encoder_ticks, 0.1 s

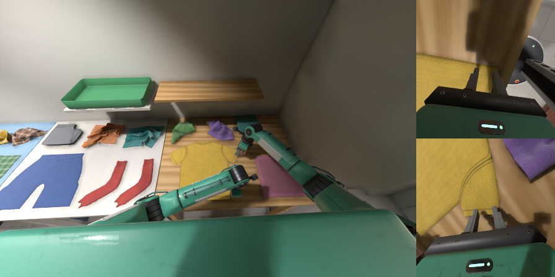R joints 32 29 -43 77 55 -79 -34, 610 -219 34, 0 27 -96, 87 -48 -13, 32. L joints 25 -3 -72 88 23 -98 -16, 361 -144 33, 1 0 -100, -100 0 -1, 31. Torso joints 806. Base. Head -3 52. Camera 131 -6 791, 62 -3 -79, -5 -100 0
2416,2379,1563,2919,2679,1144,1657,32,2336,2013,1228,3046,2305,934,1865,31,806,0,0,2048,2015,2635

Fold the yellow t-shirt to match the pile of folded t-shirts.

2414,2372,1564,2907,2675,1152,1668,32,2332,2016,1226,3039,2302,945,1863,31,806,0,0,2048,2015,2635
